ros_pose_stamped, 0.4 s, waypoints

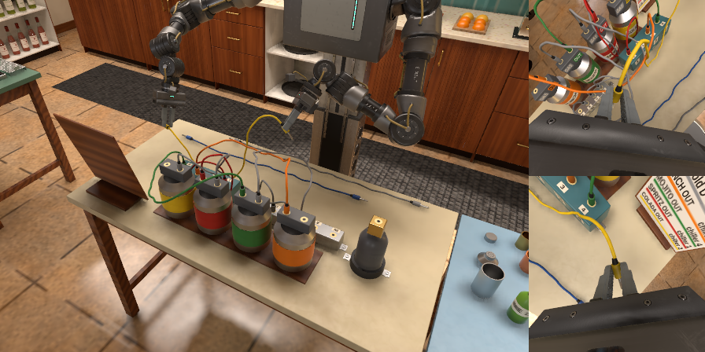R 464 -482 175, 41 7 -91, 80 -50 32, 15. L 397 -17 272, 60 -31 -74, -77 -49 -42, 14. Base. Camera 1361 451 935, -67 -38 -63, -50 87 0
right_pose: {position: {x: 0.4644, y: -0.4818, z: 0.1747}, orientation: {x: 0.844, y: 0.493, z: 0.197, w: 0.075}}
right_gripper: {position: 0.0145}
left_pose: {position: {x: 0.3969, y: -0.0166, z: 0.2725}, orientation: {x: -0.783, y: 0.506, z: -0.361, w: 0.036}}
left_gripper: {position: 0.0144}
base: {forward: 0.0000, left: 0.0000, turn_left: 0.000}

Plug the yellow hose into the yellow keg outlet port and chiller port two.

right_pose: {position: {x: 0.5601, y: -0.3966, z: 0.2296}, orientation: {x: 0.864, y: 0.376, z: 0.336, w: -0.009}}
right_gripper: {position: 0.0000}
left_pose: {position: {x: 0.4672, y: -0.1205, z: 0.2738}, orientation: {x: -0.796, y: 0.408, z: -0.447, w: 0.015}}
left_gripper: {position: 0.0000}
